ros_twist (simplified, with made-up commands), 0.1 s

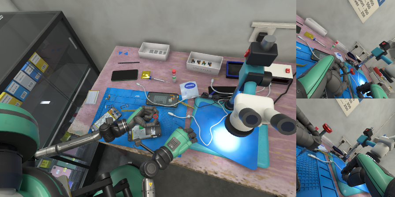R 514 85 48, 60 10 -79, 76 24 61, 0, tips 13 39 123, 21 48 125, 4 50 125, -12 51 122, -28 53 109. L 447 188 89, 75 -65 -14, -66 -75 1, 0, tips 15 -37 107, 19 -53 107, 6 -46 62, -10 -43 56, -22 -42 51. Camera 362 -77 694, 13 52 -84, 88 -45 -15

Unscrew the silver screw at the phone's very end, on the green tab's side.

right_twist: {linear: {x: 0.000, y: 0.000, z: 0.000}, angular: {x: 0.00, y: 0.00, z: 0.00}}
right_gripper: {position: 0.000}
right_thumb: {thumb_x: 0.000, thumb_y: 0.000, thumb_z: 0.000}
right_index: {index_x: 0.000, index_y: 0.000, index_z: 0.000}
right_middle: {middle_x: 0.000, middle_y: 0.000, middle_z: 0.000}
right_ring: {ring_x: 0.000, ring_y: 0.000, ring_z: 0.000}
right_little: {little_x: 0.000, little_y: 0.000, little_z: 0.000}
left_twist: {linear: {x: -0.003, y: -0.006, z: 0.019}, angular: {x: 0.00, y: 0.00, z: -0.56}}
left_gripper: {position: 0.001}
left_thumb: {thumb_x: 0.000, thumb_y: 0.000, thumb_z: 0.000}
left_index: {index_x: 0.000, index_y: 0.000, index_z: 0.000}
left_middle: {middle_x: 0.000, middle_y: 0.000, middle_z: 0.000}
left_ring: {ring_x: 0.000, ring_y: 0.000, ring_z: 0.000}
left_little: {little_x: 0.000, little_y: 0.000, little_z: 0.000}
